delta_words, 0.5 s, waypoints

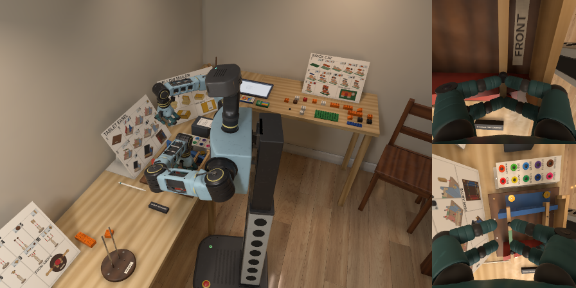R -240 980 1360, 8 98 16, 90 0 -43, 17, tips 19 -17 109, 19 16 109, -19 16 109, -19 -16 109. L -142 1144 1147, -1 100 2, 94 2 -35, 4, tips 19 9 108, 19 -11 107, -19 -6 107, -19 6 107. Base. Camera 1212, 1 64 77, 100 -1 0

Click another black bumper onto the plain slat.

R away 1 open 1t500501500i500500500m500500500r500500500 L right 1 up 7 tipnear 1 open 13t500508500i500493500m500490501r500509500 B500500500
